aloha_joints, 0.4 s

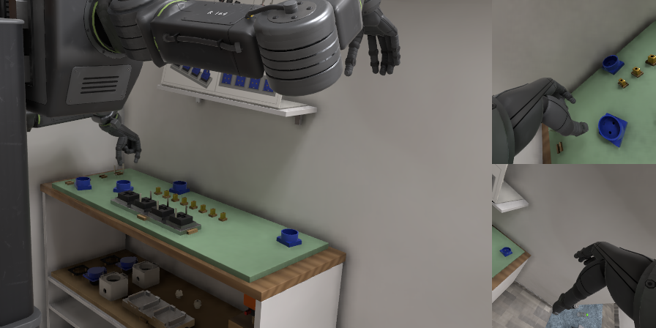R joints -61 81 87 125 85 -81 26, 400 -404 456, 0 0 -100, 100 0 0, 81, tips 13 -10 103, 18 89 104, 3 90 105, -11 90 102, -24 88 86. L joints 0 37 3 93 37 -58 0, 488 402 96, -1 0 -100, -100 0 1, 27, tips 12 -12 105, 12 -67 106, 6 -37 62, -8 -34 55, -18 -33 50. Torso joints 918. Base. Camera -501 -945 550, 72 64 -26, 68 -73 6
[0.000, 0.646, 0.051, 1.631, 0.652, -1.009, -0.003, 0.33, 0.012, -0.012, 0.105, 0.012, -0.067, 0.106, 0.006, -0.037, 0.062, -0.008, -0.034, 0.055, -0.018, -0.033, 0.050, -1.062, 1.422, 1.527, 2.173, 1.486, -1.411, 0.460, 1.00, 0.013, -0.010, 0.103, 0.018, 0.089, 0.104, 0.003, 0.090, 0.105, -0.011, 0.090, 0.102, -0.024, 0.088, 0.086, 0.918, 0.000, 0.000, 0.000]

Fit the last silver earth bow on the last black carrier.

[0.260, 0.717, 0.009, 1.163, 0.886, -0.904, -0.340, 0.33, 0.012, -0.012, 0.105, 0.012, -0.067, 0.106, 0.006, -0.037, 0.062, -0.008, -0.034, 0.055, -0.018, -0.033, 0.049, -1.062, 1.421, 1.527, 2.173, 1.486, -1.412, 0.460, 1.00, 0.013, -0.010, 0.103, 0.018, 0.089, 0.104, 0.003, 0.090, 0.105, -0.011, 0.090, 0.102, -0.024, 0.088, 0.086, 0.918, 0.000, 0.000, 0.000]
